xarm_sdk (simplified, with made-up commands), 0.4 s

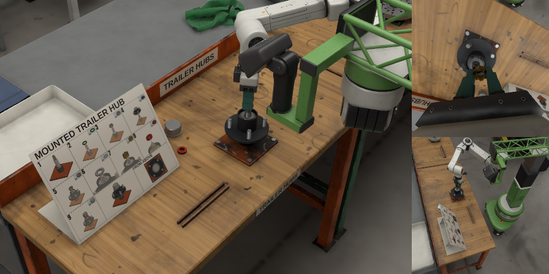R 699 -7 181, 0 1 -100, -57 82 0, 29. Base. Camera -146 1054 1280, 51 -53 -68, -72 -69 0
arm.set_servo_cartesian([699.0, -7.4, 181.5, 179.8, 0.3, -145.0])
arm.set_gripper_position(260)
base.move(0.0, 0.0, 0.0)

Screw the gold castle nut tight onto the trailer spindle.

arm.set_servo_cartesian([705.4, -18.0, 173.0, 180.3, 0.3, -142.5])
arm.set_gripper_position(180)
